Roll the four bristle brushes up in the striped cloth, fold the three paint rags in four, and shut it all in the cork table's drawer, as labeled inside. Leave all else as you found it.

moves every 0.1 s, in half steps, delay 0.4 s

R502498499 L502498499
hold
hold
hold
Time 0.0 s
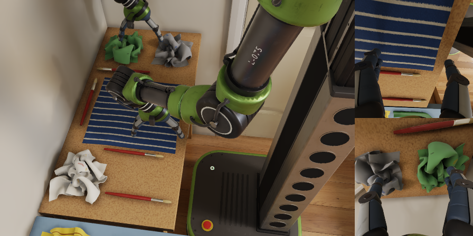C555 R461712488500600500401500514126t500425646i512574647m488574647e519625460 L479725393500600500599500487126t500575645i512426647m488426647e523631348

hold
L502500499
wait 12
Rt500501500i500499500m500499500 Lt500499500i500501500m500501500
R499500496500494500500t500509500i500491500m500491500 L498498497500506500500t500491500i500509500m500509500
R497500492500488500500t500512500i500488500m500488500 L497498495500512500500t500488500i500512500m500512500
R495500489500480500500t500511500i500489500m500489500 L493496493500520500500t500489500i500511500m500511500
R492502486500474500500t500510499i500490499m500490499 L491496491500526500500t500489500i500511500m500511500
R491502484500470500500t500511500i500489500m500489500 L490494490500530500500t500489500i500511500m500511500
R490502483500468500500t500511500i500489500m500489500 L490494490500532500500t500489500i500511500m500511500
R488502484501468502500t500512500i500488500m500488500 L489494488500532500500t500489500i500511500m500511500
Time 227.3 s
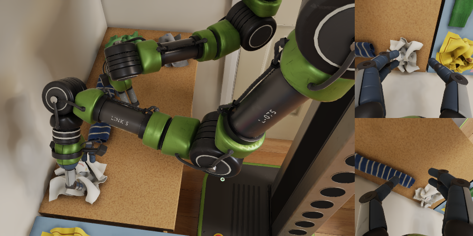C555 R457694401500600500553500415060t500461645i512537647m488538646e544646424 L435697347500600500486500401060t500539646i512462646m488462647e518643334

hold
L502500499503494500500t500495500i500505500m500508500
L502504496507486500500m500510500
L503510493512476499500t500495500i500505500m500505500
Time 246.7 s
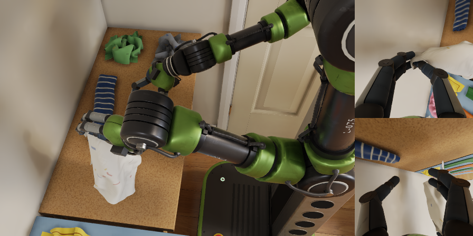C555 R468703399445564446570500428060t500461645i512537647m488538646e590642442 L450649348420544541547588498000t500505647i512494647m488494648e564645323

hold
hold
hold
hold
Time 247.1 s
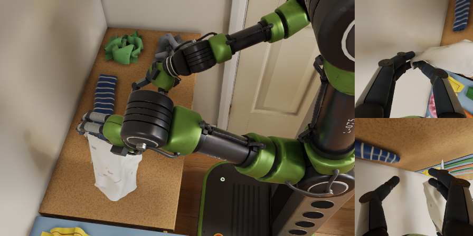C555 R468703399445564446570500428060t500461645i512537647m488538646e590642442 L450649348420544541547588498000t500505647i512494647m488494648e564645323

hold
hold
hold
hold
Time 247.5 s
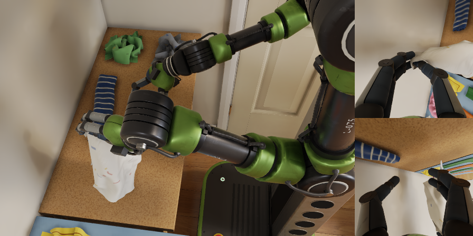C555 R468703399445564446570500428060t500461645i512537647m488538646e590642442 L450649348420544541547588498000t500505647i512494647m488494648e564645323

hold
hold
hold
hold
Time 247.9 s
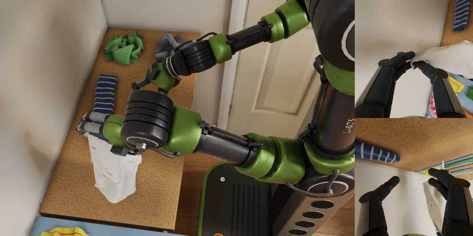C555 R468703399445564446570500428060t500461645i512537647m488538646e590642442 L450649348420544541547588498000t500505647i512494647m488494648e564645323

hold
hold
hold
hold
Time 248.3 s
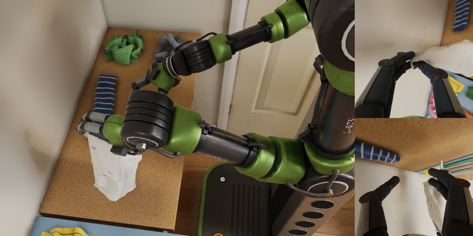C555 R468703399445564446570500428060t500461645i512537647m488538646e590642442 L450649348420544541547588498000t500505647i512494647m488494648e564645323

hold
hold
hold
hold
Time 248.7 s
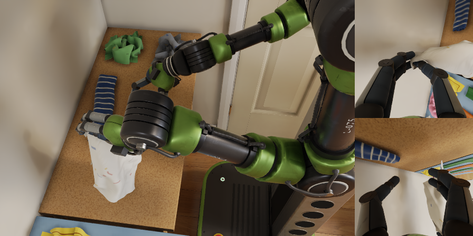C555 R468703399445564446570500428060t500461645i512537647m488538646e590642442 L450649348420544541547588498000t500505647i512494647m488494648e564645323

hold
hold
hold
hold
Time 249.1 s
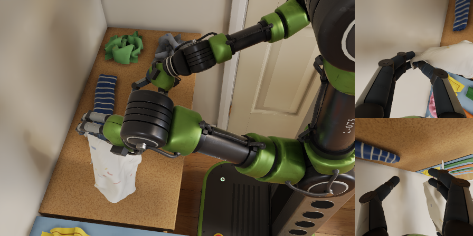C555 R468703399445564446570500428060t500461645i512537647m488538646e590642442 L450649348420544541547588498000t500505647i512494647m488494648e564645323

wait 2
R502498499495506496500t500501500i500499500m500499500 L501500502502498499500
R503498500490510493500t500507499i500495499m500495499 L501500502502496496500
R504498499481518487500t500503500i500497500m500497500 L501500504505492494500
R506498498475524481500t500506500i500495500m500496500 L500500507506488491500
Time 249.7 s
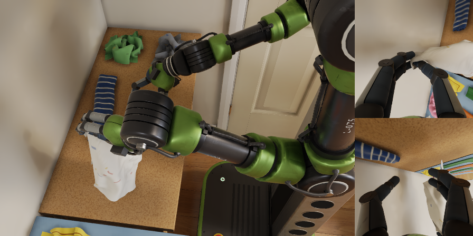C555 R468703399445564446570500428060t500461645i512537647m488538646e590642442 L450649348420544541547588498000t500505647i512494647m488494648e564645323

R506498498471528476500t500513498i500489498m500489499 L499502508509486489500
R506498498470530475500t500503500i500498500m500498500 L499502508509486489500
R506498498468530476500t500497501i500502501 L499502508509486489500
R508498497467530474500i500505501m500504501 L500500507509486489500
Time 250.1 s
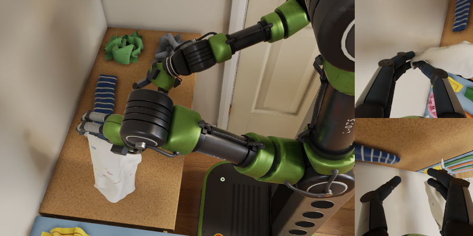C555 R468702399445564446566494425053t500465645i512534646m488535646e589642442 L450649348420545540549587500000t500505647i512494647m488494648e564646323

R508498497467530474500 L500500507509484489500
R508498497467530474500 L500502507511484487500
R506498498468530476500 L499502508511484487500
R506498498470530475500 L499502508509486489500
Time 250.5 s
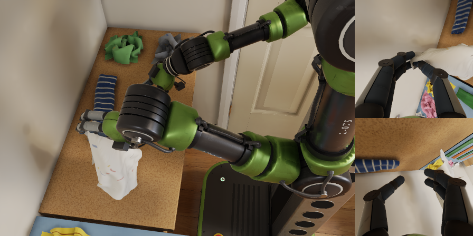C555 R469702399444562445551473418043t500470645i512530646m488531646e589643442 L449650350420548536554584508000t500505647i512494647m488494648e562646322

R506498498470530475500 L499502508509486489500
R507498495470528475500 L499502508509486489500
R508498497468528476500 L500502507508484487500
R508498497467530474500 L500500507508484487500
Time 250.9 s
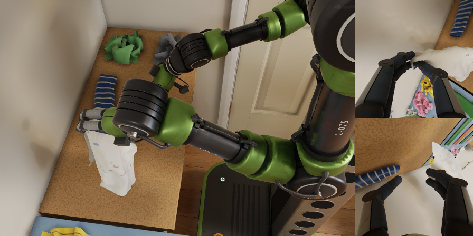C555 R470702398443559443532452418050t500466646i512533647m488533647e588643441 L449650351420552532558579517000t500505647i512494647m488494648e560646322

R508498497467530474500 L500500507511486487500
R508498497467530474500 L500500507511486487500
R508498497468530476500 L500500507509486489500
R506500498468530476500 L500500507509484489500
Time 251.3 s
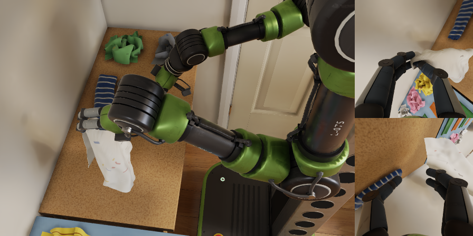C555 R471702398442557442511435425050t500466646i512533647m488533647e587643440 L449651352421555528562574526000t500505646i512494647m488494648e558646322

R507500495470530475500 L502500506509484489500
R507500495469528473500 L502500506509484489500
R508498497467528474500 L502500506509484489500
R508498497467528474500 L502500506509484489500
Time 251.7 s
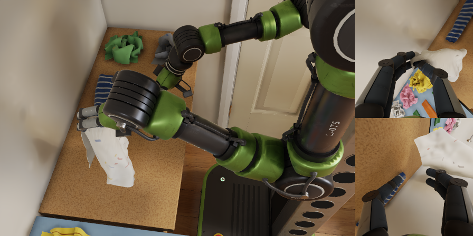C555 R472702397439555442486421440050t500466646i512533647m488533647e586644438 L448651353424560524564567536000t500505646i512494647m488494648e554647322

R508498497465526475500 L502500506509484489500
R508500497465526475500 L502500506509484489500
R507500495464524477500 L502500506510486490500
R507500495463524475500 L502500506510486490500
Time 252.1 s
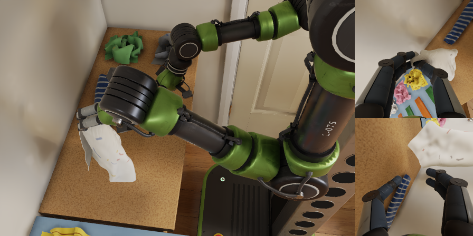C555 R472702397438554443468416456050t500466646i512533647m488533647e585644437 L448651354425563521565562544000t500505646i512494647m488494648e553647322

R507500495463522475500 L502500503510484490500
R507500495463522475500 L502498503509484489500
R509502496463522475500 L502498506509484489500
R508500494463524475500 L502498506509484489500
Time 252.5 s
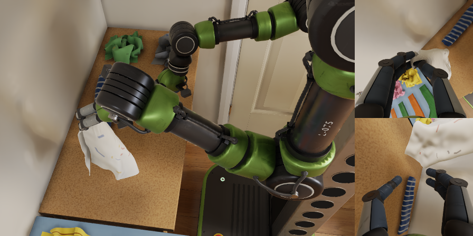C555 R473702396436551442450416482050t500466646i512533647m488533647e584644435 L448652355428567517564555554000t500504646i512494647m488494648e551647323

R508500494463524475500 L502500506509484489500
R507500495463524475500 L503500505509484489500
R507500495464522477500 L503500505509484489500
R508502494464522477500 L503500505510484490500
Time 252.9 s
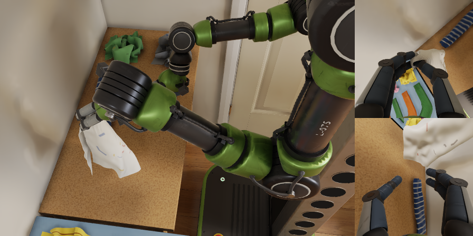C555 R474702395436547440437423506050t500466646i512533647m488533647e584645434 L448652356431571515562548562000t500504646i512494647m488494648e549647323

R508502494464524477500 L502498506510484490500
R508502494463524475500 L502498506510486490500
R508500494463524475500 L501498504509486489500
R508500494463522475500 L502500503509484489500
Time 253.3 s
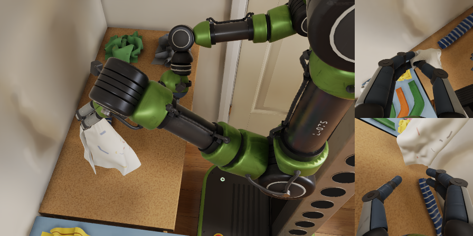C555 R475702394434544439429436530050t500466646i512533647m488533647e583645432 L449652357435575512559540570000t500504646i512494647m488494648e548647323

R508500494463522475500 L503500505509484489500
R508502494464522477500 L503500505509484489500
R507502495469520480500 L502498503509486491500
R507502495476516483500 L502498503507490493500
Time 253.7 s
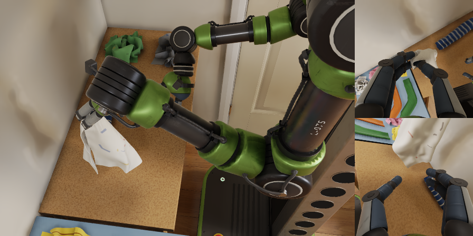C555 R476702393432541439427454551050t500466646i512533647m488533647e583645432 L448652358438578511555533577000t500504646i512494647m488494648e546647324

R506500498485510489500
hold
hold
R502498499
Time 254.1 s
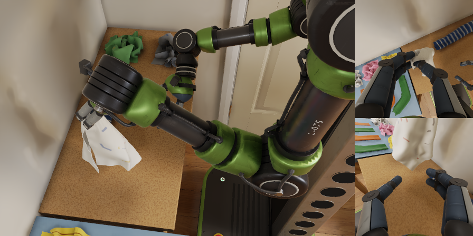C555 R477703393430538440429473565050t500466646i512533647m488533647e583645431 L449653358442581510550527582000t500504646i512494647m488494648e545647324

hold
hold
hold
hold
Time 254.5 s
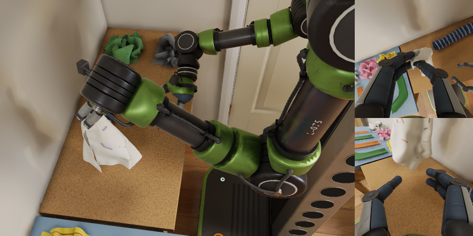C555 R477703393429538440431481570050t500466646i512533647m488533647e584644431 L449653359443582510549524584000t500504646i512494647m488494648e545647324

R500498500
hold
hold
R502498499
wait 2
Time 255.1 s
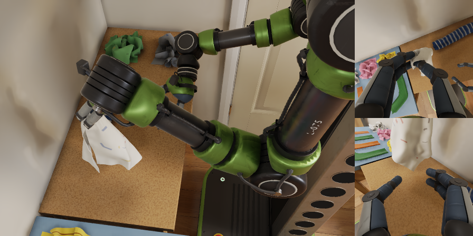C555 R477703392429538440431481570050t500466646i512533647m488533647e584644431 L449653358443582510549524584000t500504646i512494647m488494648e545647324

R504498499498502501500 L501498502500492497500
L500498503502484496500
R505500497497504500500 L498498504504474492500
R505500497496506498500 L498498504505466489500
R507502495496508498500 L498498504505460487500
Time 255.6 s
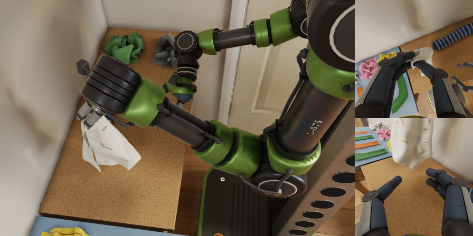C555 R477703392429538440431481570050t500466646i512533647m488533647e584644431 L449653358443582510549524584000t500504646i512494647m488494648e545647324

R507502495496508498500 L496498505505456487500
R507500495494508499500 L496498505505456487500
R506500498494508499500 L496498505505456487500
R506500498493508497500 L496498505505456487500
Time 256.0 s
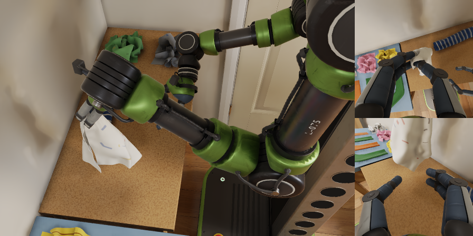C555 R477703392428537441432482571050t500466646i512533647m488533647e584644431 L448653359445584505539521589000t500504646i512494647m488494648e544647324

R505500497495508496500 L495498503505456487500
R507500495496508498500 L495498503505456487500
R507500495496506498500 L493496505505456487500
R507500495494508499500 L496498505507456485500
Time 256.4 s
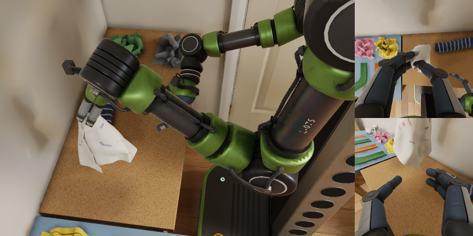C555 R478703391426536444436485575050t500466646i512533647m488533647e587644431 L447653359453588493515516598000t500504646i512494647m488494648e540647326

R507502495494508499500 L496498505507456485500
R507502495494508499500 L495498503505456487500
R507500495496508498500 L495498503505458487500
R507500495496506498500 L495496503505458487500
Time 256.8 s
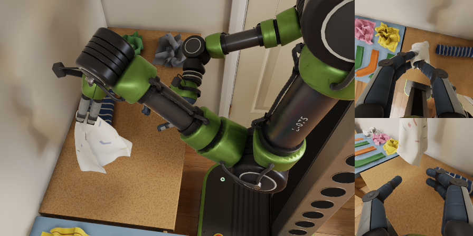C555 R479703391424536446439488578050t500466646i512533647m488533647e588643432 L446653360462591486495513599000t500504646i512494647m488494648e537646327

R507500495496508498500 L495498503505456487500
R507500495494508499500 L495498503505456487500
R506500498494508499500 L495498503505456487500
R507500495494508499500 L495498503505456487500
